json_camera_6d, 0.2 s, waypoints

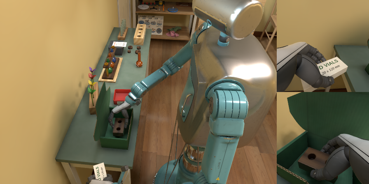R -106 182 1143, -2 99 15, -100 -3 4, 50, tips 16 12 125, 21 77 125, 4 77 125. L -162 365 909, -10 5 99, 99 -9 11, 44, tips 15 -15 124, 21 -75 125, 4 -72 126. Base. Camera 962, 0 -74 -67
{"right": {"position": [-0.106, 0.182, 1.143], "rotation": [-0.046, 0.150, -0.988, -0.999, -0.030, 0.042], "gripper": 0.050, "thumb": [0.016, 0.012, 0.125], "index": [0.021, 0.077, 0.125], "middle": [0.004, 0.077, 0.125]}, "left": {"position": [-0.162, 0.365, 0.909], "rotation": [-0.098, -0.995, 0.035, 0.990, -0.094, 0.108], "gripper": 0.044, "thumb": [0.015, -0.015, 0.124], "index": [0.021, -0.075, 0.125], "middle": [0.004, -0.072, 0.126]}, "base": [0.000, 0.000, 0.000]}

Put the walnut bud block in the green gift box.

{"right": {"position": [-0.106, 0.199, 1.158], "rotation": [-0.047, 0.149, -0.988, -0.999, -0.031, 0.043], "gripper": 0.035, "thumb": [0.017, 0.029, 0.122], "index": [0.021, 0.066, 0.124], "middle": [0.004, 0.070, 0.124]}, "left": {"position": [-0.162, 0.365, 0.909], "rotation": [-0.098, -0.995, 0.035, 0.990, -0.094, 0.108], "gripper": 0.029, "thumb": [0.016, -0.027, 0.122], "index": [0.021, -0.068, 0.124], "middle": [0.005, -0.067, 0.124]}, "base": [0.000, 0.000, 0.000]}
